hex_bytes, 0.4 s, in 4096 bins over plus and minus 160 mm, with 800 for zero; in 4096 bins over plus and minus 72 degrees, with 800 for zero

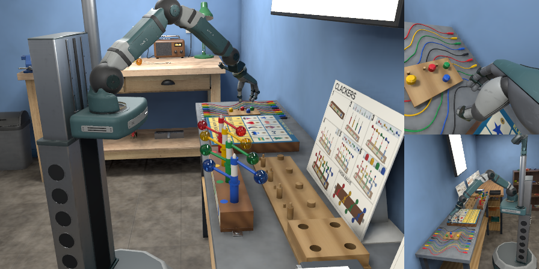R 191 443 1805, -8 99 8, 88 3 47, 44, tips 15 17 124, 24 76 125, 7 77 126. Base. Camera 541, -1 32 95, 100 2 0

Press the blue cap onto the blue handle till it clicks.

A39A3F9CC7ED7ED78789E800800800800800800800800800800800800
